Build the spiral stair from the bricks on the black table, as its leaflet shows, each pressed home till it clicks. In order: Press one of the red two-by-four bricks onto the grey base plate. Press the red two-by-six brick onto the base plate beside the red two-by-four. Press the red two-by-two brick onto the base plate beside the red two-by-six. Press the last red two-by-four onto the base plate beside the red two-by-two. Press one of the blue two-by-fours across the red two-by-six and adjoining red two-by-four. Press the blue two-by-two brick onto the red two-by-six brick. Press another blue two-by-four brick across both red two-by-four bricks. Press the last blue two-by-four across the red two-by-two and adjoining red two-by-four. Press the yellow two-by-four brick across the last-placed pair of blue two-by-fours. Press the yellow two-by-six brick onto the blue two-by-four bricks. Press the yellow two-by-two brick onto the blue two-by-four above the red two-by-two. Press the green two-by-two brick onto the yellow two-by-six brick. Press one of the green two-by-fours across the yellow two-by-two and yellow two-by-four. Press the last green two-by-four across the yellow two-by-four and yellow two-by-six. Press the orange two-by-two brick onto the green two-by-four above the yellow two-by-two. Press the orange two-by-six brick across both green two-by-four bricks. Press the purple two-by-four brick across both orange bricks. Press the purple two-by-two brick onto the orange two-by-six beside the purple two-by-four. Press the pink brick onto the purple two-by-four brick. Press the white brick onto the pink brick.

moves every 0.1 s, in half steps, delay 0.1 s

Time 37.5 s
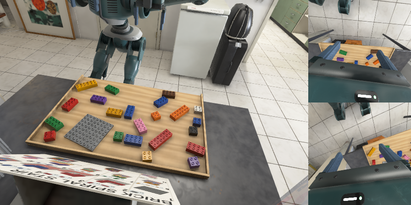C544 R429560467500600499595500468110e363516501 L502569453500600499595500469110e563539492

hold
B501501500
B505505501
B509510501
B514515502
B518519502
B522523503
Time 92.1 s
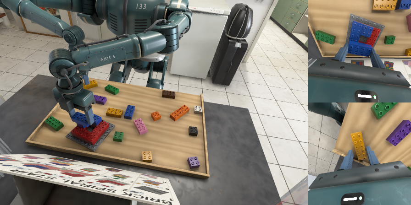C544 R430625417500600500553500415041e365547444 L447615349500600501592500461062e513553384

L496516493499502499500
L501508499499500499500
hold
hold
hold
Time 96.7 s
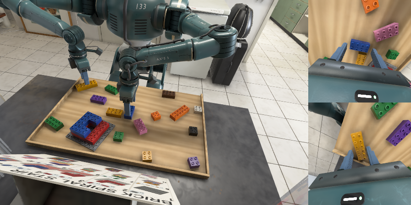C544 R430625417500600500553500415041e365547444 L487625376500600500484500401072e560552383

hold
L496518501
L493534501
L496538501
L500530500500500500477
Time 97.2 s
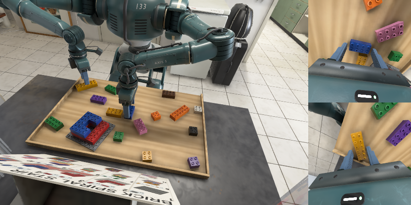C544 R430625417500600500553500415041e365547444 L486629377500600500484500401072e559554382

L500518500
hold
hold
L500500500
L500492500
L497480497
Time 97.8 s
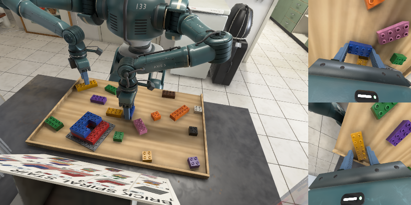C544 R430625417500600500553500415041e365547444 L486632377501600500484500401062e558556382

L489458486500502500500e494476500
L474446469500508500500e480472497
L453450445500514500500e452480492
L437462427500518500500e432490489
L429466418500520500500e419496491
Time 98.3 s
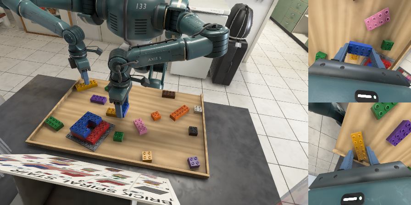C544 R430625417500600500553500415041e365547444 L478621368500600500477500403062e553551381

L429468418499520501500e414502493
L435474424499520501500e417502499
L442484434499518501500
L456502451497512500500
L472518466497508500500
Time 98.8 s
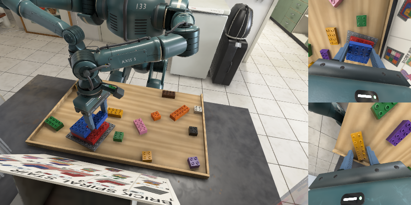C544 R430625417500600500553500415041e365547444 L461614348500600501460501408062e531552380

L486520480
L496516493
hold
hold
L500500500
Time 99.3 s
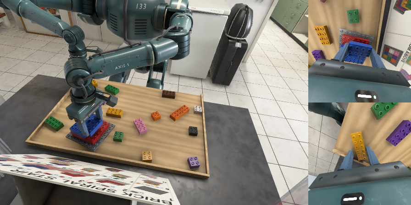C544 R430625417500600500553500415041e365547444 L458618345500600500458500409062e524555381

hold
L500502500
L499512499
L500522497
L499528499
L497526500
L499518501
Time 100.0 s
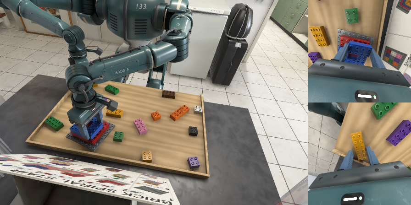C544 R430625417500600500553500415041e365547444 L458623344500600500458500409062e524557381

L500512500
hold
L500506500
L500512500501500499500
L501522501
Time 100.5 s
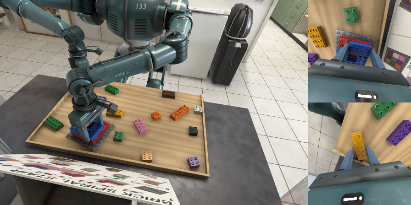C544 R430625417500600500553500415041e365547444 L458625344500600500458500409062e523559381

L501532501
L503538503501500499500
L503536503
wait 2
L501518501
Re500502500 L500506500500500500510e500494500
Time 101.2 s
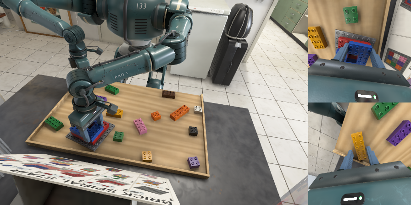C544 R431625417500600500553500415041e365547444 L458626344500600500458500409063e522560381

L500502500
hold
hold
L500496500
L500476500
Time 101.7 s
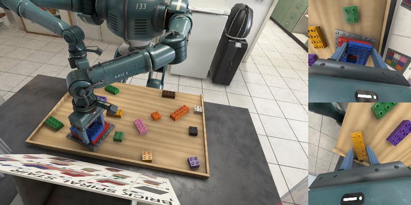C544 R430625417500600500553500415041e365547444 L458626344500600500458500409073e523559381

L503456506
L514460528501492501500
L526474556501484501469
L534490579500480500500e566474495
L539502592500478500500e564476498
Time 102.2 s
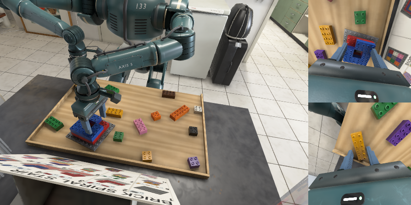C544 R430625416500600500553500415041e365547444 L461618351500600500463500407066e530554380

L539512589501476499500e554490500
L536518578501478499500e544496501
L526522559503484500500e530500501
L517522539503490500500
L509520520
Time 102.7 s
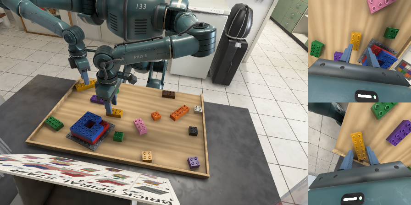C544 R430625417500600500553500415041e365547444 L470621372500600500481500402042e544551380

L504516507
L501510501500500500500
hold
hold
hold
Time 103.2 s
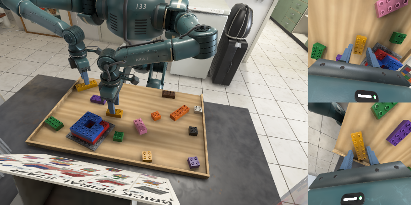C544 R430625417500600500553500415041e365547444 L471625374500600500483500401042e545552380

L497516500
L496534501
L497538503
L499530501
L500516500
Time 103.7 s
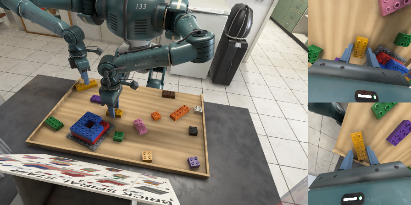C544 R430625417500600500553500415041e365547444 L471631375500600500483500401042e543555380

hold
hold
L500500500500498500476
hold
L500500500500500500500
hold
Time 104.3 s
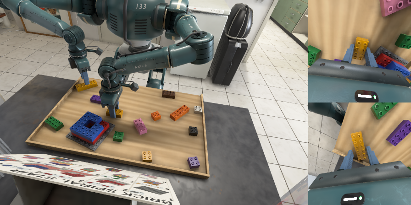C544 R430625417500600500553500415041e365547444 L471632375500600500484500401031e543557379

hold
L500490500
L497478497
L491458486500504500500
L483440472500508500500e484468502
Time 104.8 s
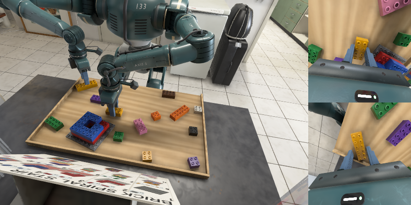C544 R430625417500600500553500415041e365547444 L470629374500600500484500401030e543556380

L471436452500512500500
L463444435500516500500
L457460421500518500500
L453474417499520499500
L454486421499520499500
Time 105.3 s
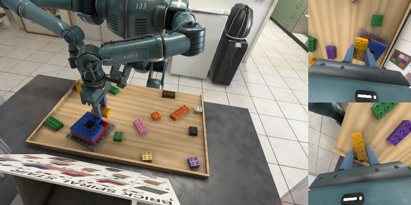C544 R430625417500600500553500415041e365547444 L461615358500600501470501405030e535551380

L459494428499518501500
L470506445499514501500
L480516463497508500500
L490518479497504500500
L497516492
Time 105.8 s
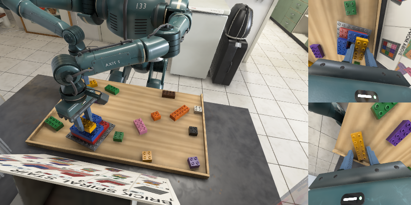C544 R430625417500600500553500415041e365547444 L452615343500600500458500409030e517555383

L500510500
hold
hold
hold
R499518499 L501510499
R499534499 L504518499e503500500
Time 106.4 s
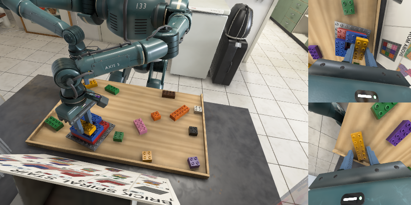C544 R430625417500600500553500415041e365547444 L452617343500600500458500409030e516556383

R499538499 L503516500
R500530500500498500477 L500508500
R500516500 L500506500
L500506500
L501512501
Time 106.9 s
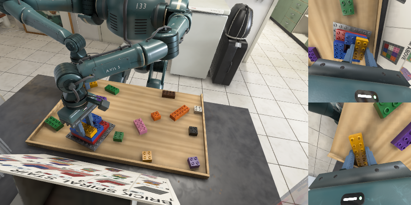C544 R430633416500600500553500415031e365551442 L453620343500600500458500409030e516557383

L501522501
L501532501501500499500
L503540503
L503536503
hold
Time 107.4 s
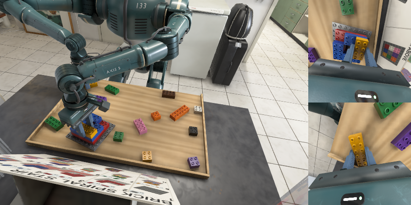C544 R430633416500600500553500415031e365551442 L453621343500600499458499409031e516558383

L503536503503500497500
hold
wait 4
R499502496
hold
hold
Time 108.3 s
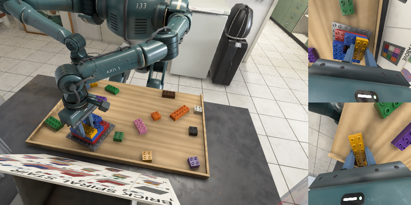C544 R430633416500600500553500415031e365551442 L453621343500600499458499409030e516558383

L501520501501500499500
L501506501500500500510
L500502500
hold
hold
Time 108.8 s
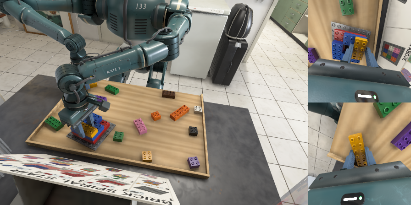C544 R430633416500600500553500415031e365551442 L453621343500600499458499409040e517558382

R500500500 L499498501
R500492500 L499478501
R500482494 L503458500500496500500
R507476470499492499500 L518460496501480499500
R514472441500484500500e525480472 L534474488501462501500
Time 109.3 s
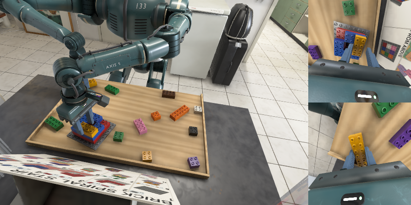C544 R430630415500600500554500416031e365550443 L453615343500600499461499408040e517556382

R519468418500478500500e537478460 L548488483501448501500e542484491
R524466408500476500500 L558498481500438500500e548486491
R523464405497476500500 L559506483500432500500e551496491
R522464404497474500500 L559510480500432500500e548498494
R522464404500474500500 L559512480500432500500
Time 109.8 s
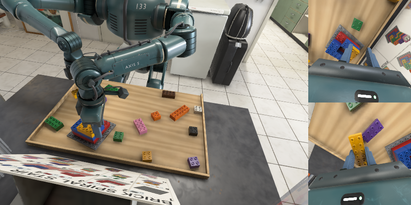C544 R436621392500600500571500429031e374546433 L467614338499600500514500401040e529552380

R522466404500474500500 L561510481500432500500
R522466404497474500500 L561512481500432500500
R522468407497476500500 L561512481500432500500
R521474414500478500500 L559510480501432499500e537496503
R518484422499480501500 L559510480501432499500
